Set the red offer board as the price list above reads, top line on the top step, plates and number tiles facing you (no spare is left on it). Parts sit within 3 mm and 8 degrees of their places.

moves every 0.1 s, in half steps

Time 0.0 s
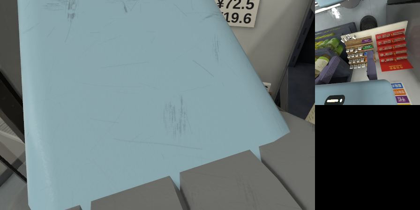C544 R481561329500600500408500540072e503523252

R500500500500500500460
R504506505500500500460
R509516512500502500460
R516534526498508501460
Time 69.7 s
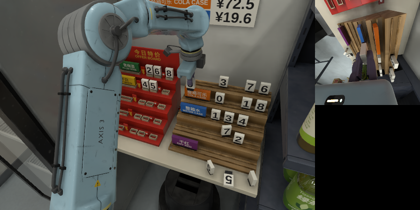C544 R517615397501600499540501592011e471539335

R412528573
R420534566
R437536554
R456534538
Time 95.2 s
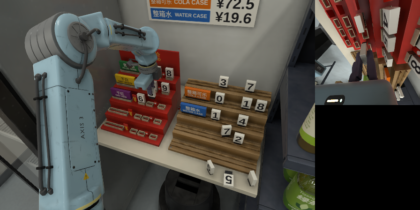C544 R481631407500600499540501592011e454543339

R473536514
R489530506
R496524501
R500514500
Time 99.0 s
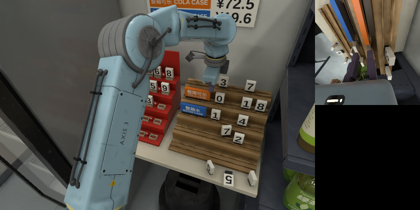C544 R540622395500600499540501592020e487547338

R538514494
R521516499
R509514501
hold
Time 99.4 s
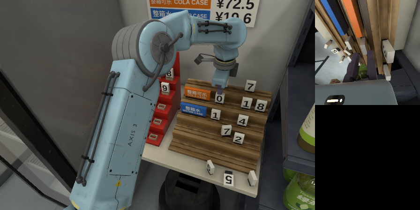C544 R546625394500600499540501592020e491550339

R499500498
hold
R500500500
R501506502
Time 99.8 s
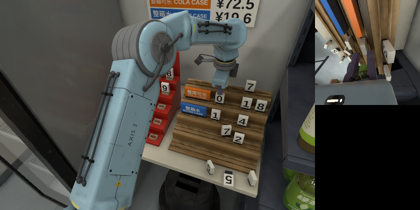C544 R546625394500600499540500592020e491550339

R500514500
R500524500
R499530498
R499528498
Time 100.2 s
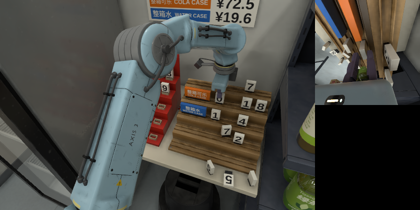C544 R546630394500600499540501592020e492551340

R499520496
R498512494500500500487
hold
hold
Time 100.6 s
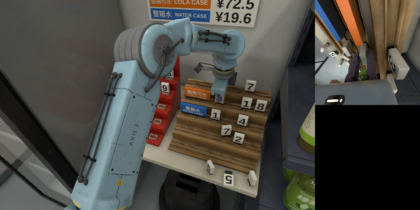C544 R546633393500600500540500592013e492552340

hold
R500500500
hold
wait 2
R500494500
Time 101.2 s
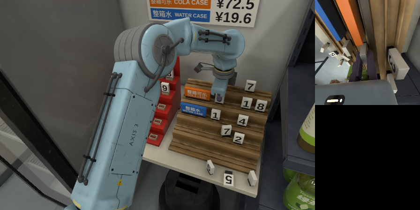C544 R546633393500600499540501592011e492552340

R500484500
R500470500
R500456500
R494446502
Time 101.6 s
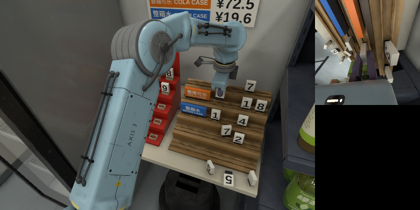C544 R546625393500600499540500592011e491549339

R485446501
R471456502
R454470502
R434486506
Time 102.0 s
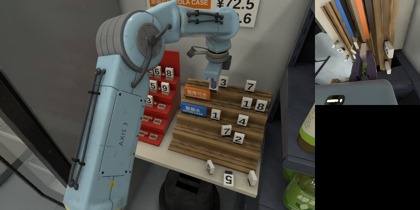C544 R537617394500600500540500592011e486544336

R413500507
R397514511
R390524515
R390534520
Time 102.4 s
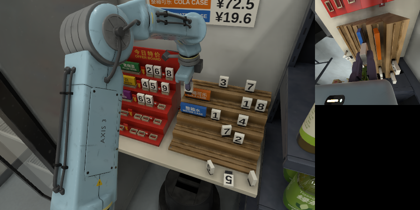C544 R515620397500600499540500592011e473539335

R393544523
R403548526
R417548524
R441544518
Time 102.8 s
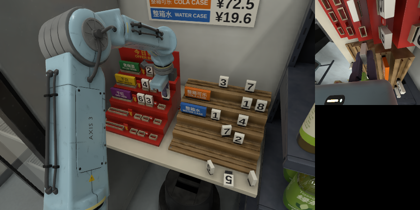C544 R495631402500600499540501592011e462541338

R463538510
R481532505
R493526503
R496518501
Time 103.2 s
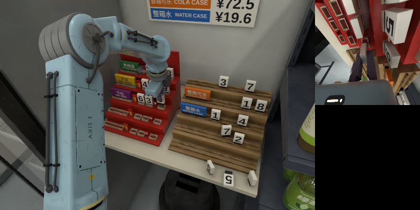C544 R491637403500600499540501592011e459544341

R500508500
hold
hold
R500504500
R500508500499500498500
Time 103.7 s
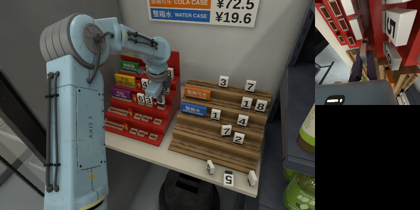C544 R491638403500600499540501592011e459545341

R502512499
R500514500
R500514500
R500514500
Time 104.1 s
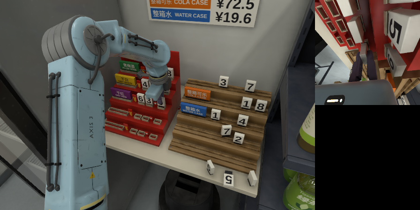C544 R491641403501600499540501592011e459546342

hold
hold
R500502500500500500510
R500502500500500500509
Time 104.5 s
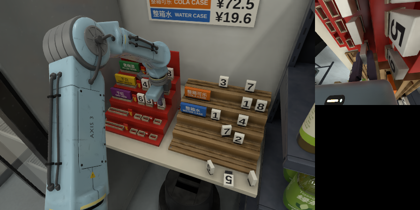C544 R491642403501600499540501592012e459547343

hold
hold
hold
R501494502
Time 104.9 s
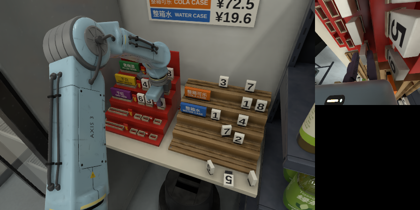C544 R491642403501600499540501592020e459547343

R503488501
R503478501
R506470500
R522456496502500506500
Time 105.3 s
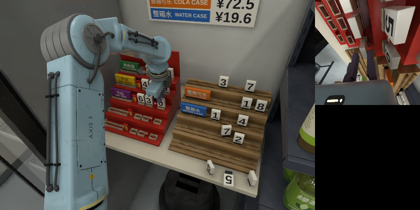C544 R492636403500600499540501592020e459545341

R546446491505500513500
R575442489510500522500
R595444490513500529500
R604456498514500531500
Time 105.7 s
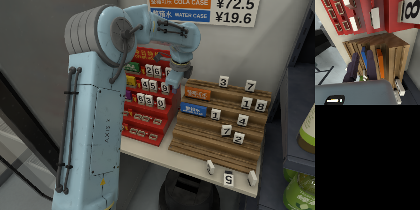C544 R510624401483598507540500592020e474541336

R602474505513500529500
R577492507508500522500
R553502506505500513500
R532512505
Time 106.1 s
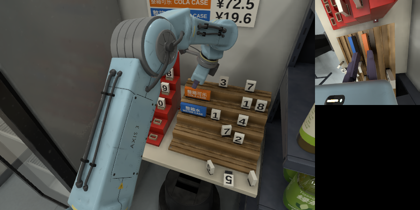C544 R525622402469594513540501592020e492546336

R516516503
R507512502
hold
hold
hold
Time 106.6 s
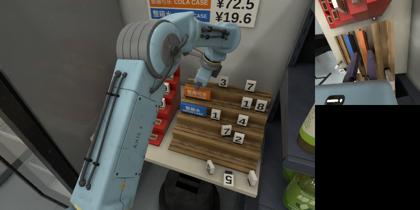C544 R527624403469594513540501592020e494548337

R500512500
R500526500
R500534500
R499532498
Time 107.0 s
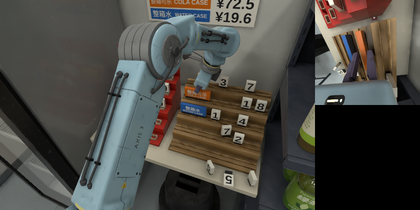C544 R527629403469594513540501592020e495550338

R497526497
R496516495500500500487
R499508496
hold
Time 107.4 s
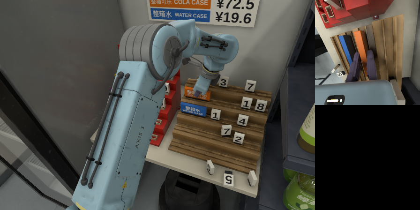C544 R526633402469594513540501592012e495551338

R500500500
hold
hold
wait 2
R500496500
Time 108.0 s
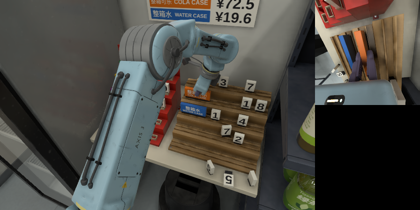C544 R526633402469594513540501592011e495551338

R498488501
R494478500
R476474498
R454474498
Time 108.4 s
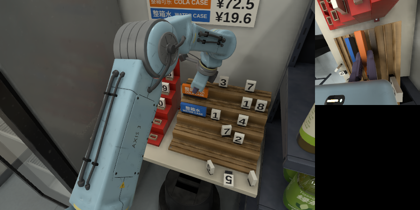C544 R523628402469594513540501592011e493548337

R422474497
R395478494e429456482
R383482495e425458481
R377486497e428462478
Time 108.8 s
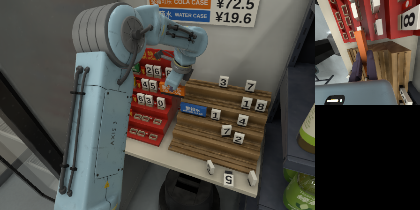C544 R499624401469594513540501592011e479539333

R374494500e432472483
R376504506e434482490
R375518515
R377528520
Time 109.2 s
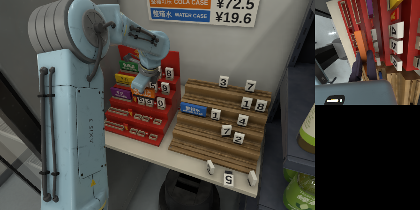C544 R472626403469594513540501592011e464535331

R385538524
R390546526
R403552526
R419556522
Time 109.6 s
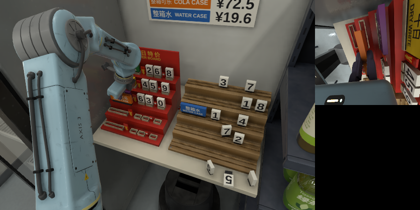C544 R449636408469594512540501592011e452540336

R445552514
R471544509
R491534503
R496526501
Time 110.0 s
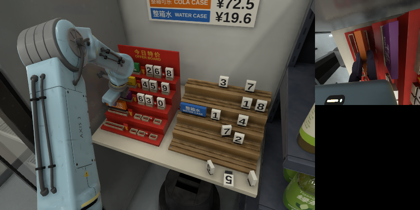C544 R443646410469594512540501592011e448546341

hold
R502502499
R502500499
hold
hold
